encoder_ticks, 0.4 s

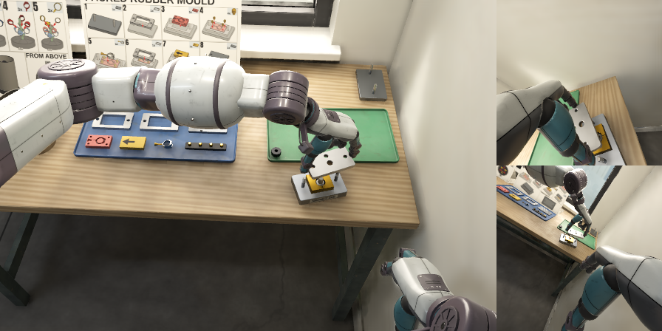R joints 92 12 -65 82 78 -71 -21, 738 199 176, 0 0 -100, 14 99 0, 119, tips 21 -14 152, 30 130 154, 6 130 155. L joints 38 66 -11 101 45 -66 36, 698 584 94, 2 2 -100, -95 -31 -3, 71, tips 21 5 154, 22 -119 155, 9 -55 79. Torso joints 470. Base. Camera 475 -55 916, 3 61 -79, 100 -4 1
3096,2185,1314,2977,2938,1239,1806,119,21,-14,152,30,130,154,6,130,155,2476,2799,1920,3201,2563,1298,2457,71,21,5,154,22,-119,155,9,-55,79,470,0,0,2048

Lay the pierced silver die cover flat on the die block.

3097,2185,1313,2978,2937,1239,1807,119,21,-14,152,30,130,154,6,130,155,2430,2823,1938,3223,2623,1342,2402,56,22,-26,155,23,-89,157,9,-55,79,471,0,0,2048
